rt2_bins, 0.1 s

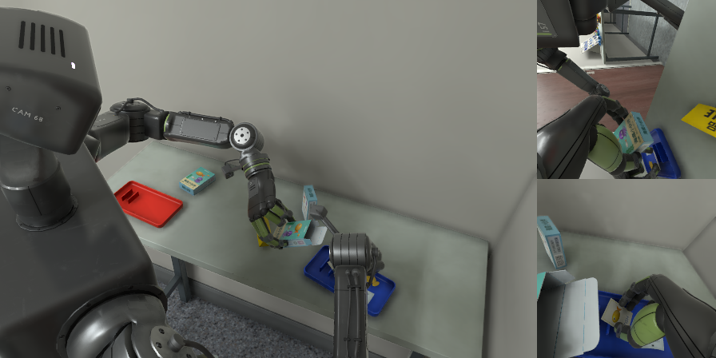R 512 -66 26, -8 29 -96, 100 7 -6, 25, tips 15 27 124, 24 66 125, 6 68 126, -10 40 66, -22 39 59. L 423 40 98, 42 -63 -65, 83 55 1, 51, tips 14 -14 124, 23 -80 126, 6 -80 125, -10 -43 56, -22 -42 51. Base. Camera 40 -445 773, 43 63 -65, 83 -56 1

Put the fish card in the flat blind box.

0 128 128 128 128 128 128 196 128 126 128 128 125 128 128 129 128 128 128 128 128 128 128 128 128 128 128 128 128 157 128 128 128 128 128 128 128 128 128 128 128 128 128 128 128 128 128 128
